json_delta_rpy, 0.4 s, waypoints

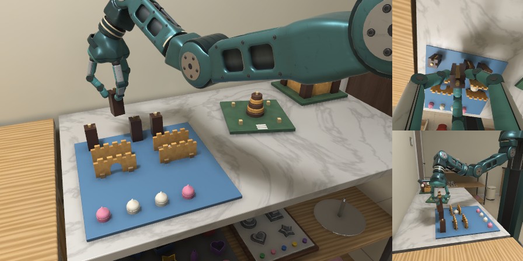R 688 105 157, 0 0 -100, -55 -84 0, 29, tips 0 -24 152, 21 12 152, -18 10 152. Base. Camera -66 398 514, 69 -51 -52, -60 -80 0

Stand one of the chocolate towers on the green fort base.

{"arm": {"position": {"x": -2.3, "y": -47.8, "z": 9.1}, "rotation": {"roll": 0.3, "pitch": -0.2, "yaw": 29.7}, "grip": 0.10, "thumb": {"thumb_x": 0.0, "thumb_y": 8.9, "thumb_z": -3.3}, "index": {"index_x": -9.9, "index_y": -7.4, "index_z": -4.8}, "middle": {"middle_x": 7.7, "middle_y": -4.3, "middle_z": -3.6}}}
